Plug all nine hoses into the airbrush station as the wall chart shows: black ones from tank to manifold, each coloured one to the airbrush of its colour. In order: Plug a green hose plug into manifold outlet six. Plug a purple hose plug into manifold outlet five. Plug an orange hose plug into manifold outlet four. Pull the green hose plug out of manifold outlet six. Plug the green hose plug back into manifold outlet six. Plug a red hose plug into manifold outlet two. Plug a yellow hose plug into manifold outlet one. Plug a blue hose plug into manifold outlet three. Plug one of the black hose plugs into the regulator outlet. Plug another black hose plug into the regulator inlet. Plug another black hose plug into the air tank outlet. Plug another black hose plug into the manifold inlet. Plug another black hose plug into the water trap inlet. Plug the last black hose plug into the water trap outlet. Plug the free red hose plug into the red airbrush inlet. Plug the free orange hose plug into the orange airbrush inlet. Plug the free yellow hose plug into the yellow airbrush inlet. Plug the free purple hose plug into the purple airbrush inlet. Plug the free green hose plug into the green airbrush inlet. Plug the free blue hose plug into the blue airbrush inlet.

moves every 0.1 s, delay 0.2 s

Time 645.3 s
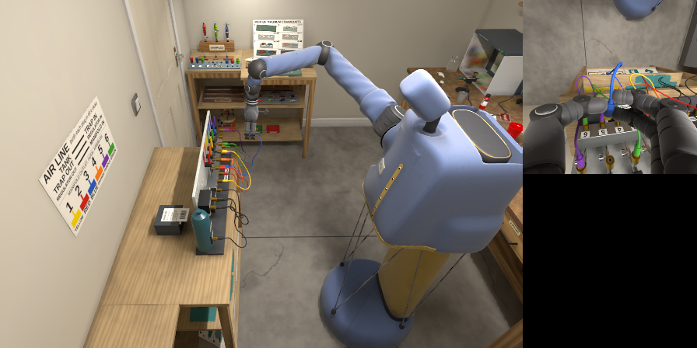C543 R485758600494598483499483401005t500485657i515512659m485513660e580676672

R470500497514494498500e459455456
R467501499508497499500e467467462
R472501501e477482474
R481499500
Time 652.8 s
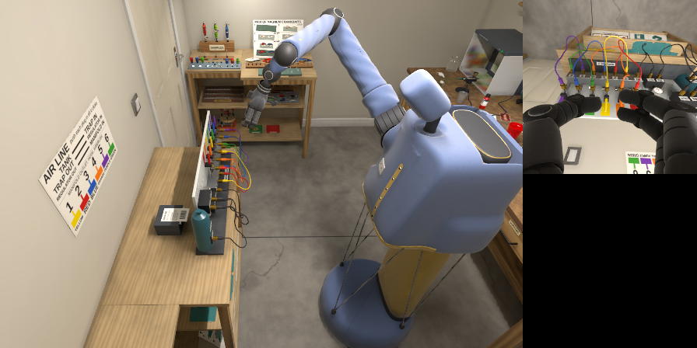C543 R484712567458591499503500400023t500476659i515522660m485522660e582633654

hold
hold
hold
hold
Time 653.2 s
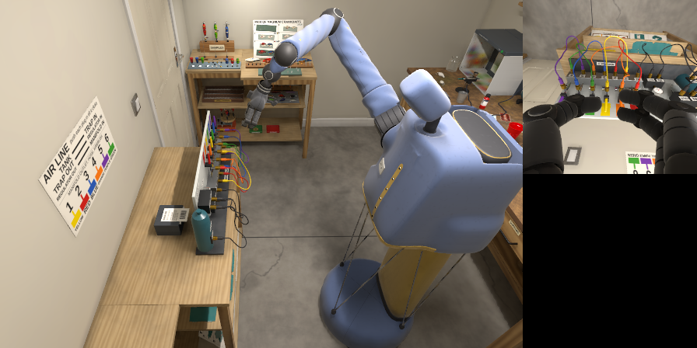C543 R484712567458591499503500400023t500476659i515522660m485522660e582633655

done
